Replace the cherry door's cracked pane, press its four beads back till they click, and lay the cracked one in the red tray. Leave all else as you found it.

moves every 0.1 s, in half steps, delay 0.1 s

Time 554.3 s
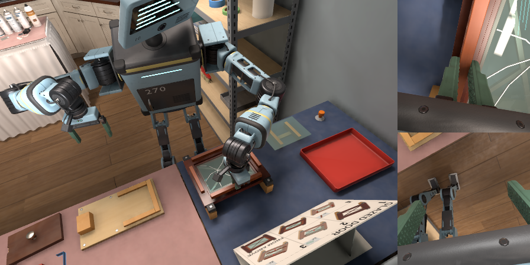C547 R380663398500600499402500482110e311629425 L512709366500600500460500592013e551654433

hold
L500500500500500500521
hold
hold
hold
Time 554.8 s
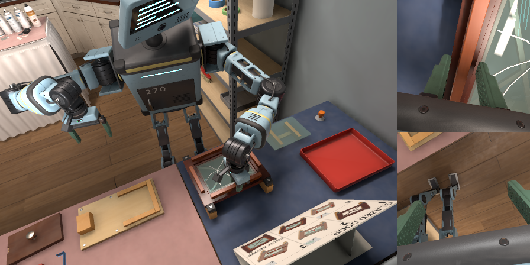C547 R380663398500600499402500482110e311629425 L512710367500600500460500592034e551655433

L500494500500500500516
L502462500e506476499
L509432508500498500500e515462505
L533440532498488500500
L558468556496476501500
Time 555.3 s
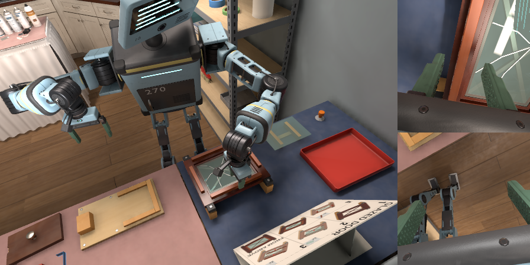C547 R380663398500600499402500482110e311629425 L513700368500600499459501591050e552650433

L572492571494464501500
L575504573492458501500
L575510573492456501500
L577510573492454501500
L577510573492454501500e553488600
